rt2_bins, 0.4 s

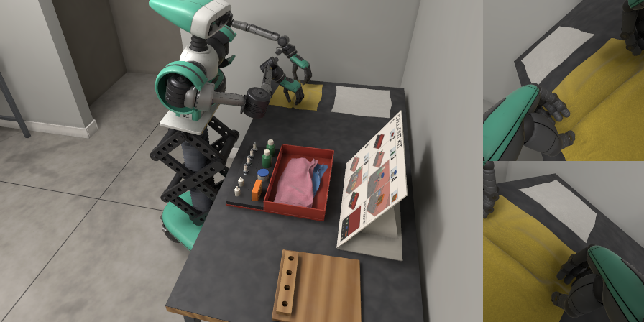R 395 257 28, 4 8 -100, 99 10 5, 21, tips 15 29 125, 21 64 126, 4 64 126, -13 62 122, -28 62 110. L 399 448 29, 3 -10 -99, -97 23 -5, 23, tips 15 -29 124, 21 -66 126, 4 -67 125, -12 -64 122, -28 -66 109. Base. Camera 645 -1361 975, -24 74 -63, 96 27 -5

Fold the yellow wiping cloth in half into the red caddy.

0 127 128 123 128 128 128 163 128 127 128 128 128 128 128 129 128 128 130 128 129 133 127 126 129 122 128 128 128 169 128 129 128 128 127 128 128 128 128 128 126 128 128 126 128 128 128 128
